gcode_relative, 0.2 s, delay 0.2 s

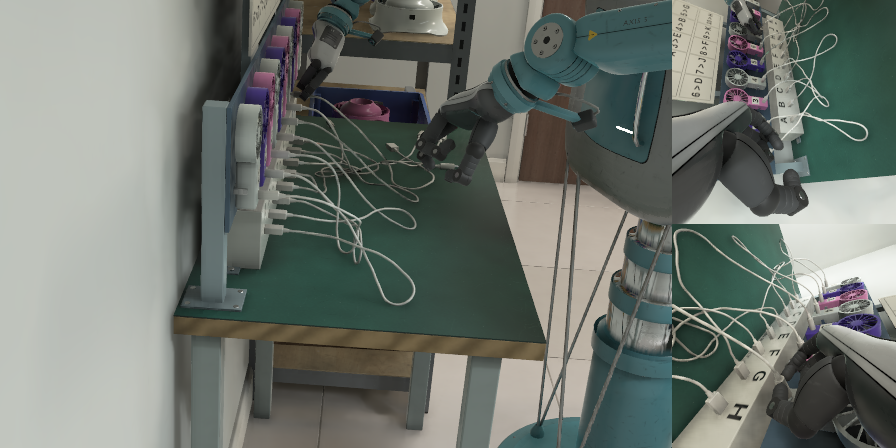R 520 -402 134, 44 -15 -88, 31 95 0, 1, tips 18 36 106, 18 58 108, 6 45 62. L 498 191 201, 48 12 -87, -22 97 1, 18, tips 17 -24 106, 17 -70 108, 7 -44 75. Base. Camera 940 1234 605, -27 -88 -39, -96 27 6

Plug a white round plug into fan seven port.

T1 G91 G1 X0.7 Y-0.1 Z-0.1 A0.0 B0.0 C0.0 S0.0
T2 G91 G1 X0.0 Y0.0 Z0.0 A0.0 B0.0 C0.0 S17.5
